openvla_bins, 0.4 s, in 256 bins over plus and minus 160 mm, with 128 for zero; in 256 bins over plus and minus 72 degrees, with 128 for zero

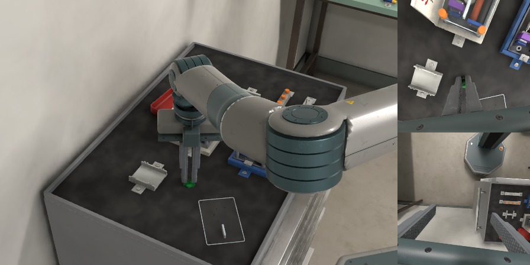R 418 -549 1318, -3 75 66, -53 55 -65, 128. L -21 92 1169, -3 75 66, 100 -1 6, 9. Base. Camera 858, 3 -75 -66

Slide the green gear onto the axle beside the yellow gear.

128 128 128 128 128 128 255 130 107 112 128 128 128 14 128 128 128
